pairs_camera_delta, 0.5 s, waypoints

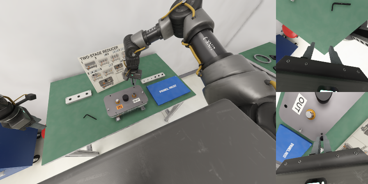R -32 -66 682, 0 57 82, -98 -18 13, 11. L -496 160 465, 1 57 82, 81 48 -33, 48. Base. Camera 666, 0 -57 -82

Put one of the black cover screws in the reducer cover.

R: position x=+2 y=+11 z=+14 grip=-11 | L: position x=+0 y=+1 z=+0 rotation rx=-0.1 ry=-0.8 rz=+0.0 | base forward=+0 left=+0 turn_left=+0.0
